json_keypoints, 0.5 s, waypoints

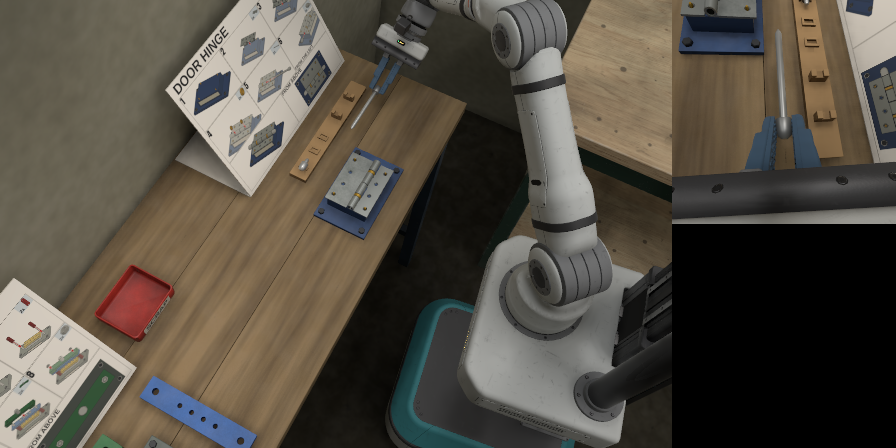R 510 -342 926, 23 65 -73, 97 -15 17, 14. Camera 314 563 2069, 13 -43 -89, -94 -34 2
{"arm": {"points": [482.9, -419.5, 1012.8, 493.7, -339.2, 922.6, 527.2, -344.4, 928.6]}}

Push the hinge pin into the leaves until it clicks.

{"arm": {"points": [405.4, -384.6, 998.5, 422.7, -305.3, 909.5, 442.2, -308.3, 913.0]}}
